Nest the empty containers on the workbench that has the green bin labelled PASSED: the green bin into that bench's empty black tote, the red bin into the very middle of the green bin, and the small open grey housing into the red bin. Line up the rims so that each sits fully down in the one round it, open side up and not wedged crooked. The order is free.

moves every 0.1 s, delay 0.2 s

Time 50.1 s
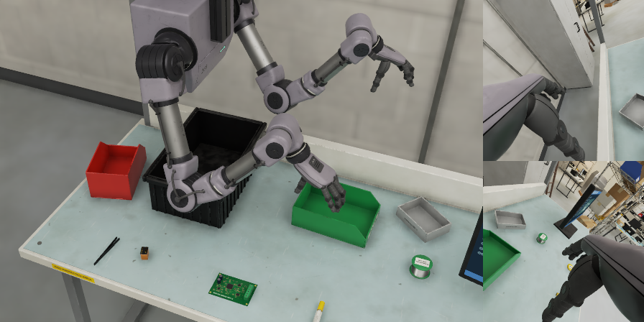C540 R556776539500600500592500461096t515488623i526605624m505606625r484606622l460602603e469776544 L620750635509599494403508478096t515512623i526395624m505394625r484394622l460398603e537762637

hold
B500502496
B500506487
B500511474
B501517461
B501523450
B501528439
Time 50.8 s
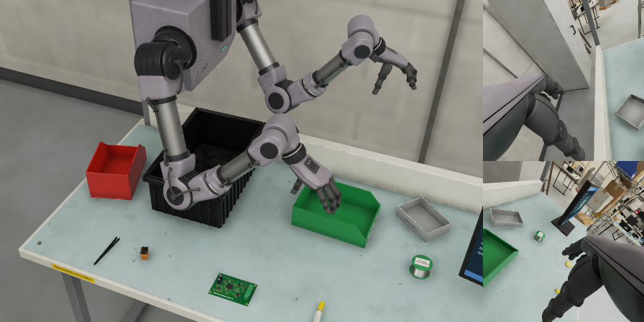C540 R552776538500600500590500456096t515488623i526605624m505606625r484606622l460602603e466776546 L621750630509599494402508483096t515512623i526395624m505394625r484394622l460398603e538762637

B501530432
B502532426
B503534423
B502534424
B502533425
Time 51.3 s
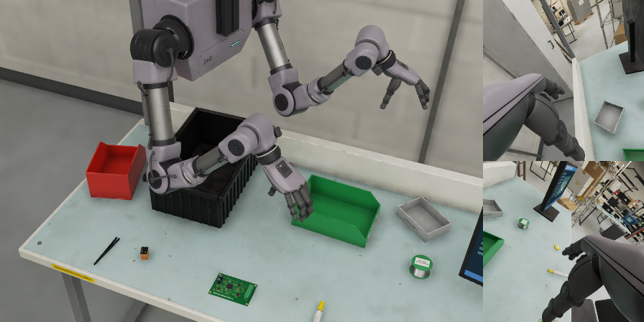C540 R534776533501600500577500436096t515488623i526605624m505606625r484606622l460602603e454776561 L623750606507599492401508508096t515512623i526395624m505394625r484394622l460398603e544762633

B502532429
B502528437
B501524446
B501520453
B500515466
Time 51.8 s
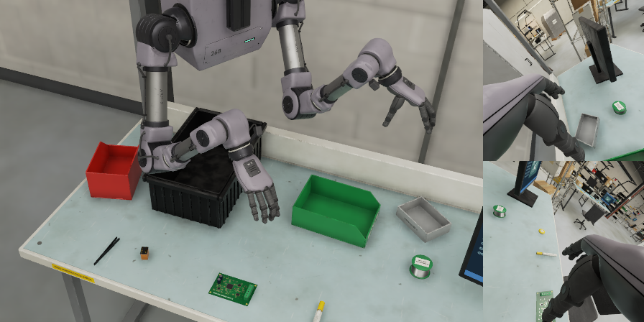C540 R515776533501600500557500418096t515488623i526605624m505606625r484606622l460602603e444776581 L620750581505599490406508533096t515512623i526395624m505394625r484394622l460398603e550762627

B500509479
hold
hold
hold
hold
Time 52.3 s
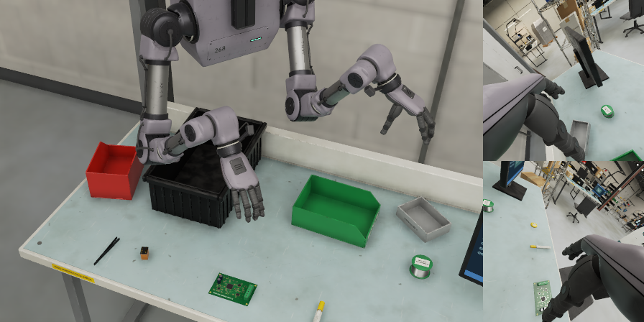C540 R508776535501600500550500413096t515488623i526605624m505606625r484606622l460602603e441776591 L616750572504599490409508542096t515512623i526395624m505394625r484394622l460398603e552762624

hold
hold
L498504502500504500500t500498501i500502501m500502500r500502500l500501501
L496508505499507499500t500495501i499505501m500506500r501506500l501504502
L494510507498509498500t500492501i499508501m500509500r501509500l501506503
L495507505499507499500t500490501i499510500m500510500r501510500l502507503
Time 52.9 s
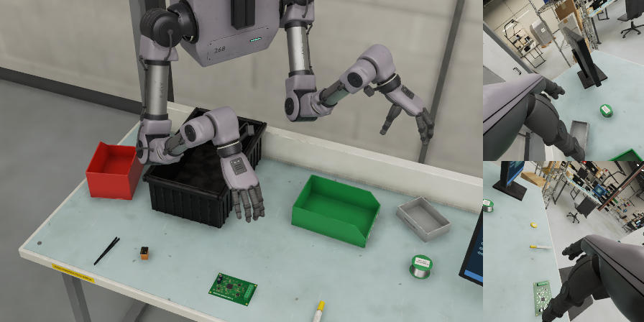C540 R508776534500600500550500413096t515488623i526605624m505606625r484606622l460602603e441776591 L616751573503599490410508543096t515512623i526395625m505394625r484394622l460398603e552763625

Lt500490500i499510500m500510500r501510500l501506503
L501500500t500489500i499510500m500511500r501510500l501506502
Lt500489500i499510500m500511500r501511500l501507502
Lt500489500i499510500m500511500r501511500l502508502
Lt500489500i499511500m500511500r501511500l502509501
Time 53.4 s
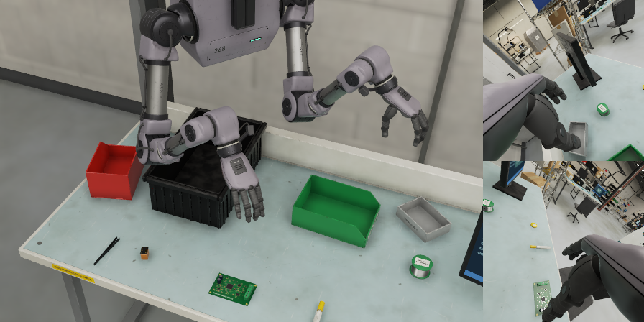C540 R508776534500600500550500413096t515488623i526605624m505606625r484606622l460602603e441776591 L615754575504599488415510551069t515495624i524412626m505411625r485411622l463409608e550766629

Lt500490500i499511500m500511500r501511500l502510500
Lt500491500i500505500m500505500r500505500l502510500
Lt500498500i500505500m500505500r500505500l501504500
Lt500497500i500503500m500503500r500503500l501504500
Lm500501500l501504500
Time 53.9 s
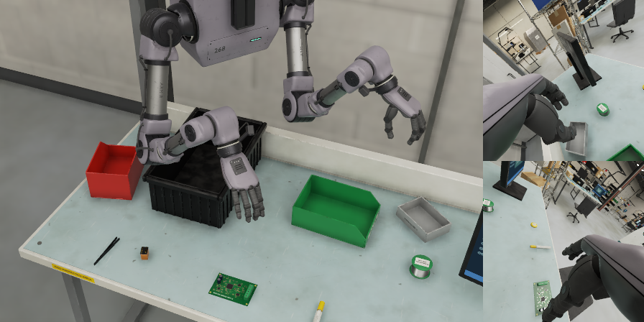C540 R508776534500600500550500413096t515488623i526605624m505606625r484606622l460602603e441776591 L615754575504599488415510551040t515480625i523426626m505426625r487425622l466424609e550766629

Lt500501500m500501500l500500499
L500503503499503499500t500498500m500501500l500502500
L501507507499506499500t500488498i500506499m500504499
L501513513499511499500t500498500i500500499m500501500
L501517517498515498500i500499500
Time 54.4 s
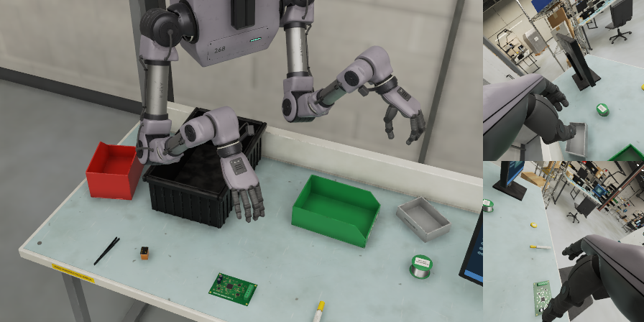C540 R508776534500600500550500413096t515488623i526605624m505606625r484606622l460602603e441776591 L615754575504599487416511553035t515479625i523429626m505428625r487428622l466427609e550767630

L500519519498517497500
L499520518498518497500
L498520517497519498500
L496521517497519498500
L495520516497518498500
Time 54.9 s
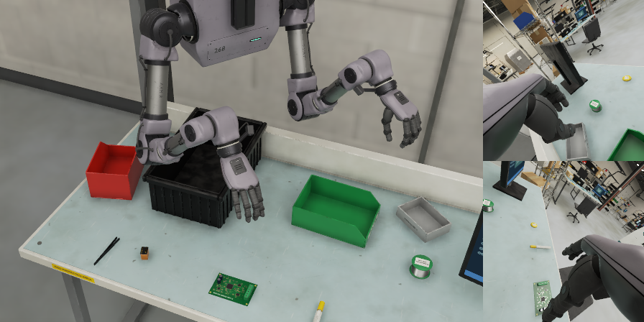C540 R508776534501600500550500413096t515488623i526605624m505606625r484606622l460602603e441776590 L615764584504598482436516575033t515477625i523429625m505429625r487428622l467428609e556776647

L493521515497518498500
L492521515497519498500
L491520514497518498500
L489521513497518498500
L488520512497518498500
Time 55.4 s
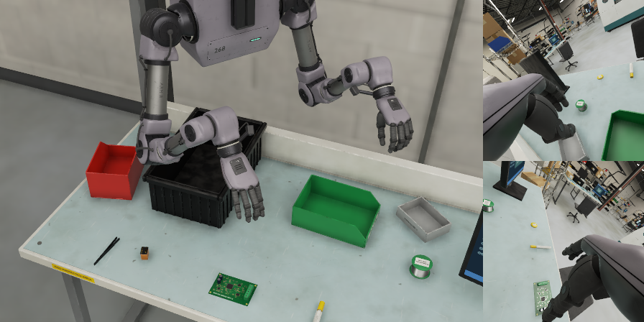C540 R508776534501600500550500413096t515488623i526605624m505606625r484606622l460602603e441776590 L611775592502597477466522591033t515477625i523429625m505429625r487428622l467428609e567782677

L488520511497519498500
L487521511497519498500
L486521510497518498500
L484521509498518498500
L485521509498518498500
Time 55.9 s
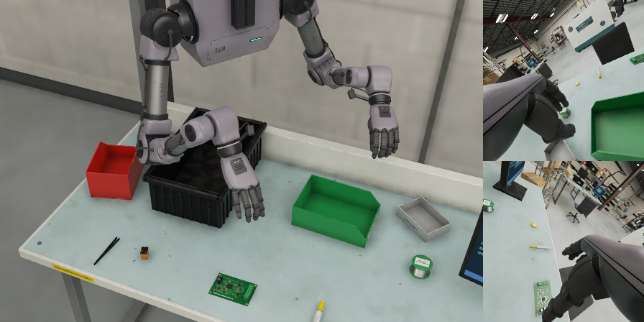C540 R508776534501600500550500413096t515488623i526605624m505606625r484606622l460602603e441776590 L604786598498596472500528596033t515477625i523429625m505429625r487428622l467428609e577777702

L485521509497519498500
L485521510497519498500
L484521509497518498500
L485523508498518498500
L485527509498518497500
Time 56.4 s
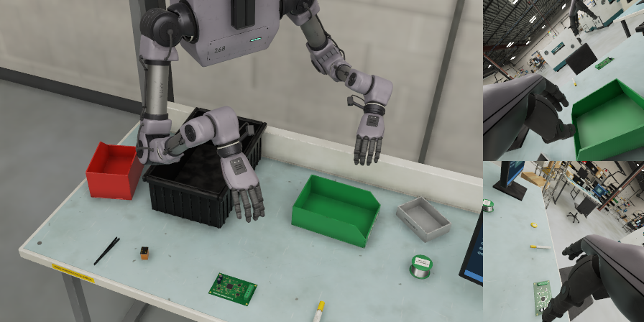C540 R508776534500600500550500413096t515488623i526605624m505606625r484606622l460602603e441776591 L596796603493595470530531590033t515477625i523429625m505429625r487428622l467428609e580772712

L487531508498516498500
L489534506499512499500
L494530503499508499500
L497524501
L499514501
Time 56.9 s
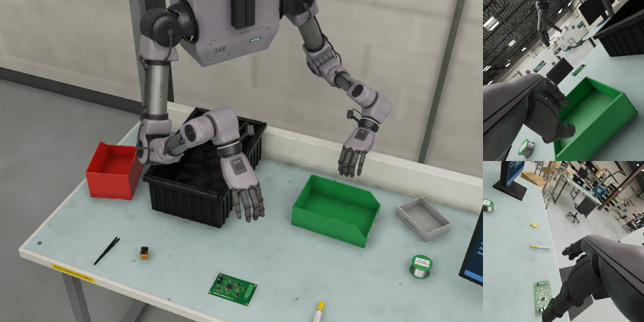C540 R508776534500600500550500413096t515488623i526605624m505606625r484606622l460602603e441776591 L588812607487594469557532575033t515477625i523429625m505429625r487428622l467428609e577774712

hold
L501501500
L501500500
Lt500499500i500501500m500501500r500501500l500501500
L499506500t500495500i500505500m500504500r500504500l501504500
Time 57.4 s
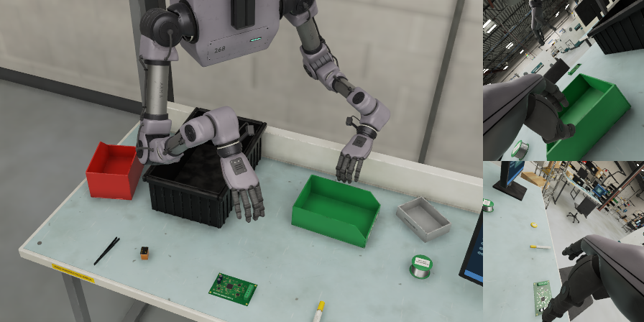C540 R508776534500600500550500413096t515488623i526605624m505606625r484606622l460602603e441776591 L588817607487594469559532574033t515477625i523429625m505429625r487428622l467428609e574775710

L499514499m500505500r500505500l501505500
L499520499t500495500i499505500m500505500r500505500l501505500
L500522499500501500500t500495500i499505500m500505500r500505500l501505500
L500520500t500495500i499505500m500505500r500505500l501505500
L500517500t500495500i499506500m500505500r500505500l501505500
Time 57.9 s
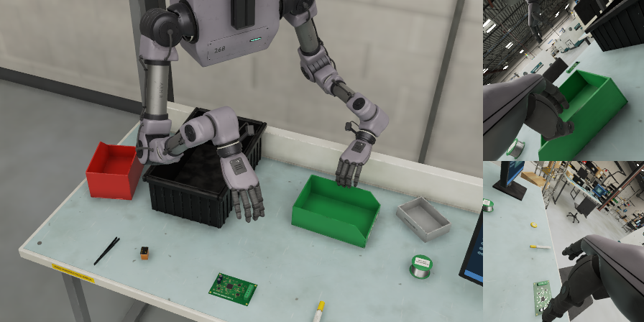C540 R508776534500600500550500413096t515488623i526605624m505606625r484606622l460602603e441776591 L588824607487594469559533574023t515472625i522434626m505435625r488434622l468433609e571777708

L500512501t500495500i499506500m500505500r500505500l501505500
Lt500495500i499506500m500505500r500505500l501505500
Lt500495500i499506500m500505500r500505500l501505500
Lt500495500i499506500m500505500r500505500l501505500
Lt500500499i499506500m500505500r500505500l501505500
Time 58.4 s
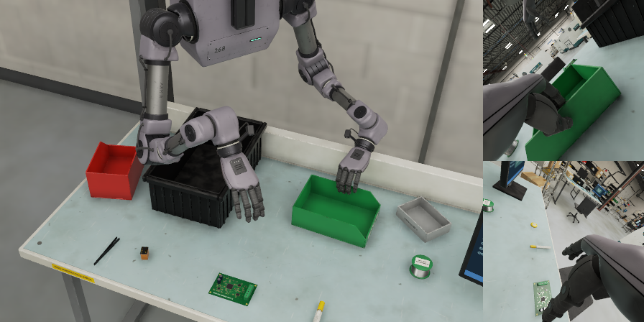C540 R508776534500600500550500413096t515488623i526605624m505606625r484606622l460602603e441776591 L588830607487594469559533574007t515465625i521443626m505442625r488442622l470441609e569778705

Lt500496499i500504499m500501500r501506500l501505500
Lt502478491i499513494m500504497r501506500l501505500
Lt505461481i498520490m500507495
Lt507456473i498524487m500510494
Lt507459475i498525487r501508496l500504499
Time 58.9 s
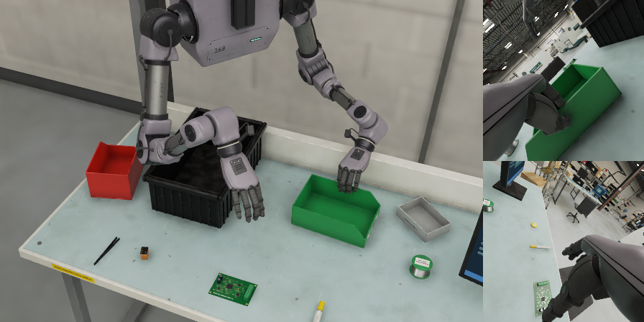C540 R508776534500600500550500413096t515488623i526605624m505606625r484606622l460602603e441776591 L588830607487594469559532574000t515462624i521446626m505448624r489450622l471449610e569778705

Lt507459475r501509496l500505498
Li498526486l500505498
Lm500510495l500503499
Ll499501500
hold
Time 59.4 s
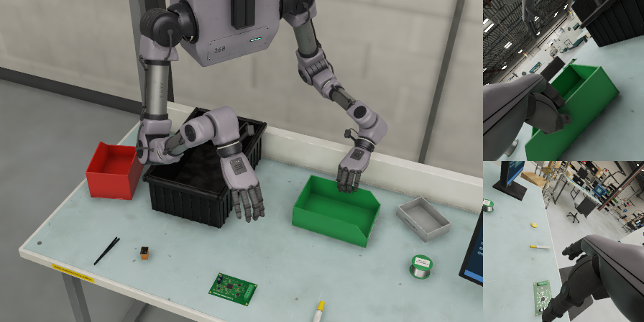C540 R508776534500600500550500413096t515488623i526605624m505606625r484606622l460602603e441776591 L588830607487594470559532574000t515460624i521446626m505448624r489452622l472451609e569778705

hold
hold
L501499499l499502499
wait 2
Ll499501500
Ll499501500
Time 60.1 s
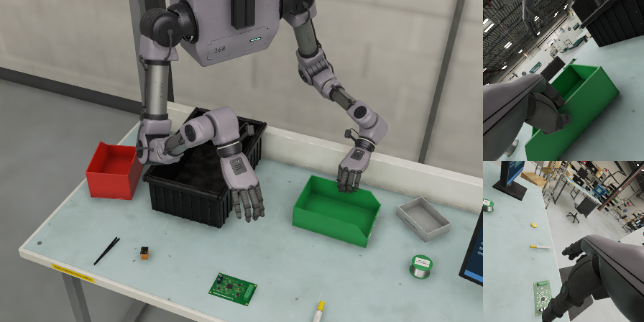C540 R508776534500600500550500413096t515488623i526605624m505606625r484606622l460602603e441776591 L588830607487594470559532574000t515460624i521446626m505448624r489452622l472451609e569778705

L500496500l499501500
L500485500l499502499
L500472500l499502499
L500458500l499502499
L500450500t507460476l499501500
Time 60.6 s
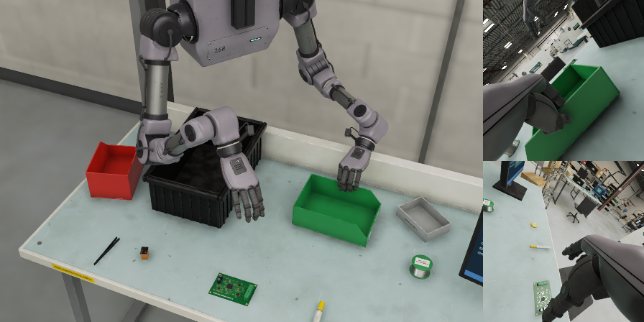C540 R508776534500600500550500413096t515488623i526605624m505606625r484606622l460602603e441776591 L588828607487594470559532574000t515460624i521446626m505448624r489451622l471451609e570778706

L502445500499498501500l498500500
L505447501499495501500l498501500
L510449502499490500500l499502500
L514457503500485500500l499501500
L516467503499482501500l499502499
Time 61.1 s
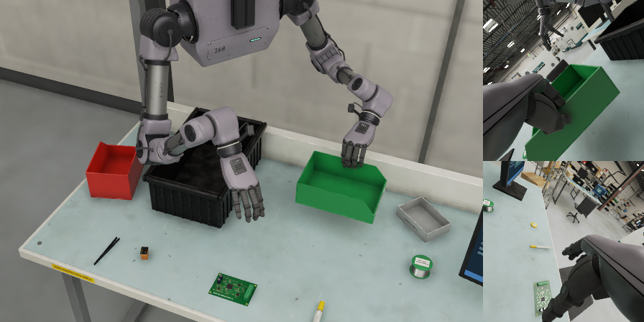C540 R508776534501600500550500413096t515488623i526605624m505606625r484606622l460602603e441776590 L589802607488594469557532576000t515460624i521446626m505448624r489451622l471450609e582770714

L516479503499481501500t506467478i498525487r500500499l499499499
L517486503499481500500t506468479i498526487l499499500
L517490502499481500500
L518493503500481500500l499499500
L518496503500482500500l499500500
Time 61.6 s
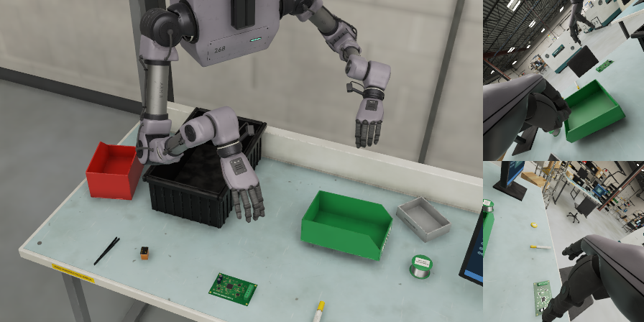C540 R508776534501600500550500413096t515488623i526605624m505606625r484606622l460602603e441776591 L596786609497594467533532589000t515451621i521447626m505451623r490457619l472451608e593757725

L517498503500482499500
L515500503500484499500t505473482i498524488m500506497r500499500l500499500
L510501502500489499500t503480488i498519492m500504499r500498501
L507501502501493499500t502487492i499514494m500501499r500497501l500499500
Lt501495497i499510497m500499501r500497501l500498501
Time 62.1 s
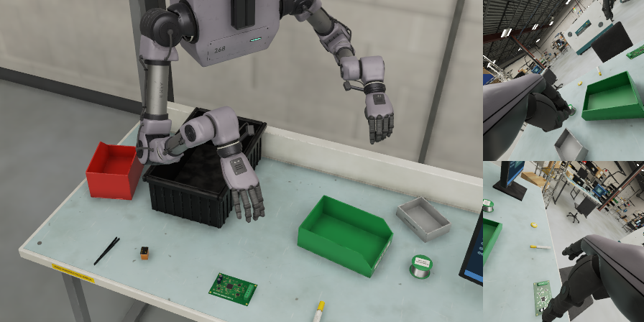C540 R508776534500600500550500413096t515488623i526605624m505606625r484606622l460602603e441776591 L606782610509594467500533594000t515451621i521446626m505451623r489455619l471450608e588759727

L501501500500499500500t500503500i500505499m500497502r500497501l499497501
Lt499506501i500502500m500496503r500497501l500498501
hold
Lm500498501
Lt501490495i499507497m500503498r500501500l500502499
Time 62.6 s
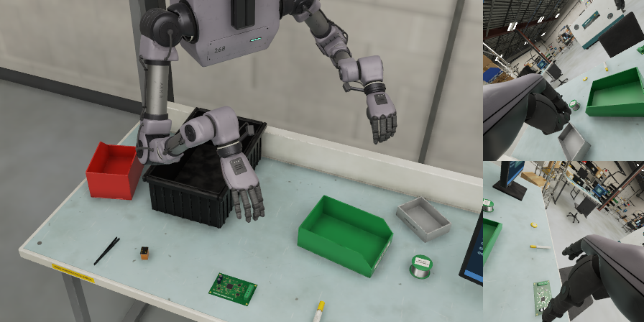C540 R508776534500600500550500413096t515488623i526605624m505606625r484606622l460602603e441776591 L608783610511594468494532594000t515457622i521447626m505448625r489451621l471447609e585762726

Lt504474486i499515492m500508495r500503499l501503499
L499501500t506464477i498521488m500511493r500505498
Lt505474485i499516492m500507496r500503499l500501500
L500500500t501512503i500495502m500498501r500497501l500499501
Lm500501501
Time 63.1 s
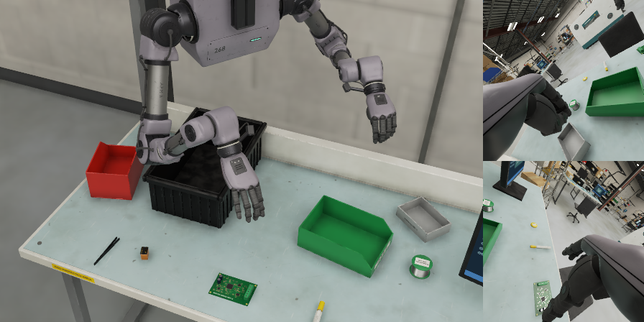C540 R508776534500600500550500413096t515488623i526605624m505606625r484606622l460602603e441776591 L608783610511594468494532594000t513453619i521450625m505448625r489452620l471449609e585762726

Lt500512503i501494502m500496501r499492502l499495500
L499503497500503500500t500510502i501490501m500493500r499491501l498489500
L497506493500506500500t500508501i501487501m500489500r499492500l498492500
L495509488500509500500t501509501i501488500m500489500r499491499l498492500
L493513483500513500500t501510501i501490499m500489500r499491500l498493500
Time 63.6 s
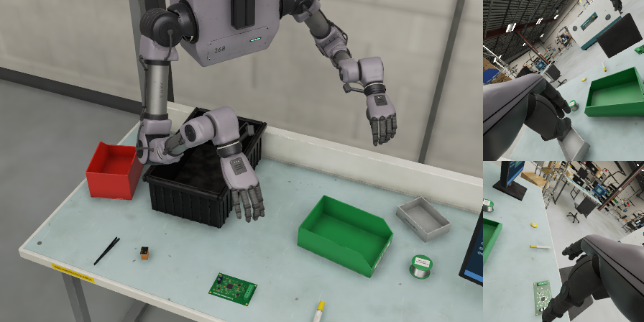C540 R508776534500600500550500413096t515488623i526605624m505606625r484606622l460602603e441776591 L608784610510594468497532595010t513466622i521441627m505443625r488444622l470441609e585762726

L491516480500516500500t501508501i501494499m500492500r499489500l498492500
L491516478500517500500m500495500r499491501l498492500
L491516478500517500500
L491516478500517501500r500498500
L491516478500517501500t500499501i500501499
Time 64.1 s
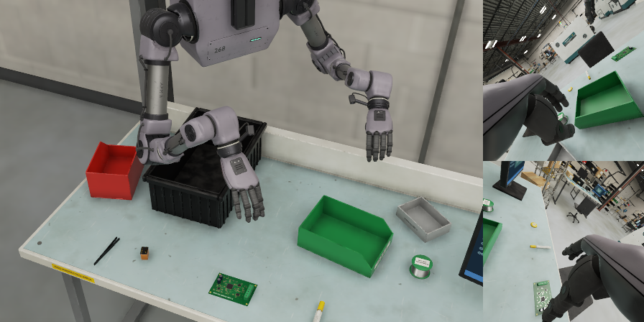C540 R508776534500600500550500413096t515488623i526605624m505606625r484606622l460602603e442776591 L603791600502594467522532592034t515478624i523428626m505429626r487430622l467430609e581771713

L491516479500517500500
L491517479500517500500
L491517478500517500500
L492519479500517500500
L492523480500516500500
